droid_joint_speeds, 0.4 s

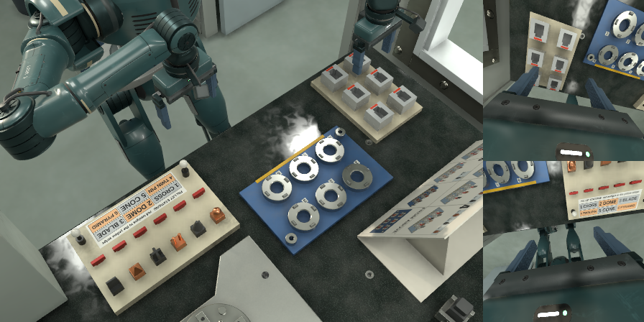R joints 107 39 -82 123 -69 98 -94, 332 -117 257, 0 0 -100, 0 -100 0, 110. L joints 105 59 -96 99 96 -92 39, 476 308 203, 7 0 -100, -2 -100 0, 91. Torso joints 415. Base. Camera 904 -463 1085, -41 34 -85, 67 74 -2

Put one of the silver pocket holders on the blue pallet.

[0.00, 0.00, 0.00, 0.00, 0.00, 0.00, 0.00, 0.00, -0.36, -0.09, -0.14, -0.17, -0.46, 0.76, -0.14, 0.40, 0.000, 0.000, 0.000, 0.000]
